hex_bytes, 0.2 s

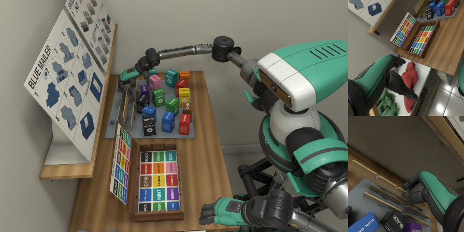R -229 867 1110, -14 99 -1, -99 -14 -1, 0, tips 15 40 124, 24 52 125, 6 53 125, -10 42 56, -22 42 51. L 138 778 408, 0 100 1, 85 0 -53, 96, tips 15 12 123, 21 -106 124, 4 -106 125, -13 -107 122, -28 -104 102. Base. Camera 1026, -1 68 74, 100 1 0

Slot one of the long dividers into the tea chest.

A0368C7497E38127EFFFF800800800800800800800800800800800800800800800800800800800800800000800800800800800800800800800800800800800800800800800800
